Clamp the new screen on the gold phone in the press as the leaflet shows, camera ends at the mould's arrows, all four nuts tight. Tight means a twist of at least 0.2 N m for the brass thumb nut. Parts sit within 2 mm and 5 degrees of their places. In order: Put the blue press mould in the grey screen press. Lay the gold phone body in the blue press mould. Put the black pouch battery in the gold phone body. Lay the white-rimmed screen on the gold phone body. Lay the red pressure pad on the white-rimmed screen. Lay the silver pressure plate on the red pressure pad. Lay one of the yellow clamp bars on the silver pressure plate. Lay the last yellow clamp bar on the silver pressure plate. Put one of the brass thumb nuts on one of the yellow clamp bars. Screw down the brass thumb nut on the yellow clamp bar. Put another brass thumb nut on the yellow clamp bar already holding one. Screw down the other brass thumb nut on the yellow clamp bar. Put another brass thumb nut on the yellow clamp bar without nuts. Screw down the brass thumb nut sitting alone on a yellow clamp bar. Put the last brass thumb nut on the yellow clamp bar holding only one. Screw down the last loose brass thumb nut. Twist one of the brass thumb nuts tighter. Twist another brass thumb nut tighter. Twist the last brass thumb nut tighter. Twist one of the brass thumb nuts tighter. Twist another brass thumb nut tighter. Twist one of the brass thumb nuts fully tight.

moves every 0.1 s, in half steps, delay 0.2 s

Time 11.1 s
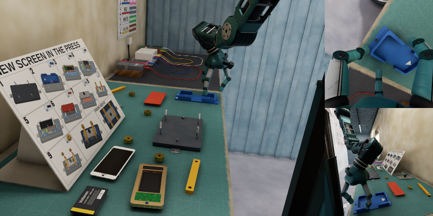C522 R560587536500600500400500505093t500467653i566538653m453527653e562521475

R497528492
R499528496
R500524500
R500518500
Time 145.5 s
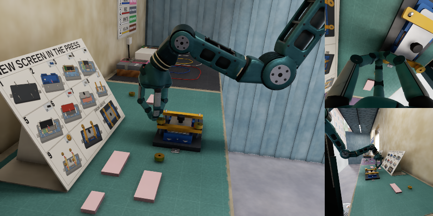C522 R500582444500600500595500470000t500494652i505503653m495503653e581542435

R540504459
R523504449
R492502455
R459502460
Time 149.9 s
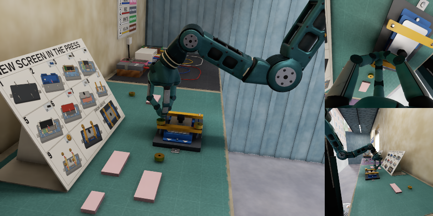C522 R506582449500600500595500469000t500495651i505503653m495503653e585543437

hold
hold
hold
hold
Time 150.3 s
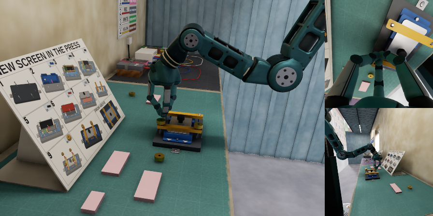C522 R506581448500600500595500469000t500495651i505503653m495503653e585543437

hold
R498500502
R494498517500506500500t500524482i467481468m533481468
R489496539500512500500t500505494i488493487m513493487
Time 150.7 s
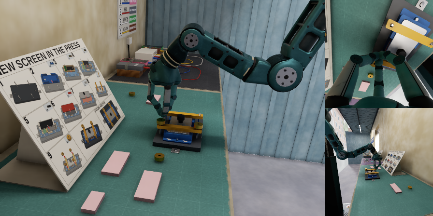C522 R506581448500600500595500469000t500495651i505503653m495503653e585543437

R484492558500518500500t500483500i512507498m488507498
R480492570500524500500t500480501i520511500m481511500
R478492574500526500500t500480503
R480494570500524500500m488507502
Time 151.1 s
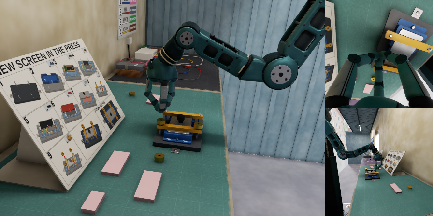C522 R504580456500600500592500462000t500491649i507504650m493504650e582542439

R487502551502516500500
R492508531502510502500
R496506514
R499500504500502500500
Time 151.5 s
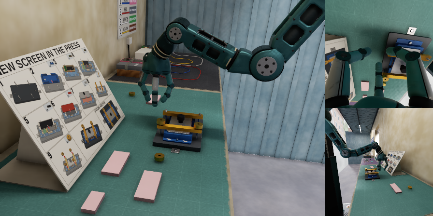C522 R499580470501600500585499447040t500471652i525514652m475514653e576539444

hold
R500500500
hold
hold
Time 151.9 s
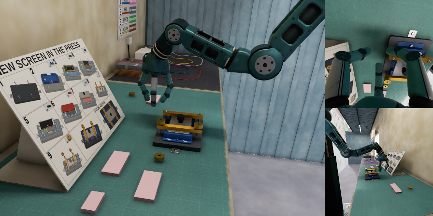C522 R499580472500600500583500445041t500471652i525515652m475515653e575538445

hold
R498502500
hold
hold
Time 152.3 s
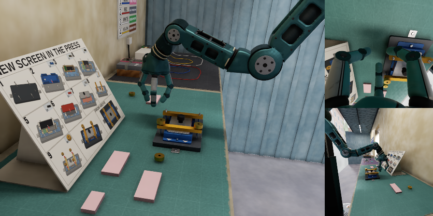C522 R499581472500600500583500445041t500471652i525515652m475515653e575538445

hold
hold
B502500500
B512500500
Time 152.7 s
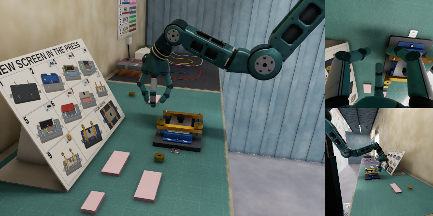C522 R499581472500600500583500445041t500471652i525515652m475515653e575538445

R500500500 B527500500
B541500500
B550500500
R495506509 B555500500
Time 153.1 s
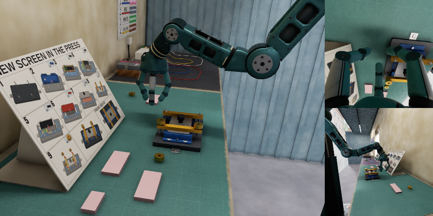C522 R496580476500600500583501445041t500471652i525515652m475515653e572538450

B556500500
B551500500
B541500500
B529500500
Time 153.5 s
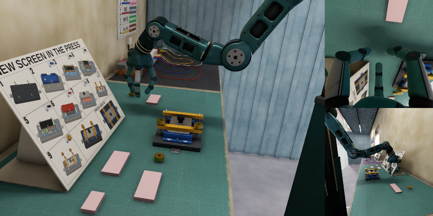C522 R484581494500600500583500445041t500471652i525515652m475515653e560538469

B514500500
hold
hold
hold
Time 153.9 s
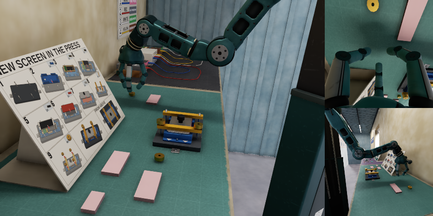C522 R475581509500600499583499445041t500471652i525515652m475515653e552538481

hold
hold
hold
hold
